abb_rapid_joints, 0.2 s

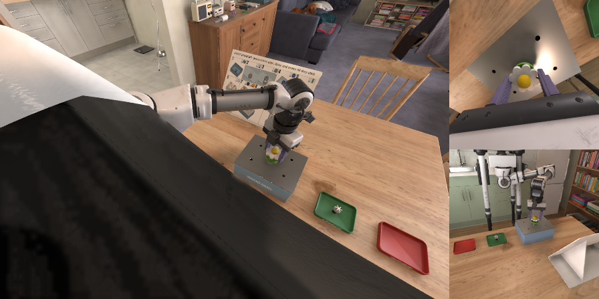R joints -83 103 85 123 -103 -87 -23, 616 135 131, 0 0 -100, -31 -95 0, 54. Torso joints 553. Base. Camera 230 47 588, 49 39 -78, 62 -78 0
MoveAbsJ [-82.5,102.6,85.2,122.9,-103.3,-87.1,-22.6], vmax, fine, tool0;
g_MoveTo 53.6;
Set_torso [552.7];
Set_base [0.0,0.0,0.0];

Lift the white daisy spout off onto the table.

MoveAbsJ [-82.6,103.7,82.6,122.1,-105.6,-88.9,-22.2], vmax, fine, tool0;
g_MoveTo 43.8;
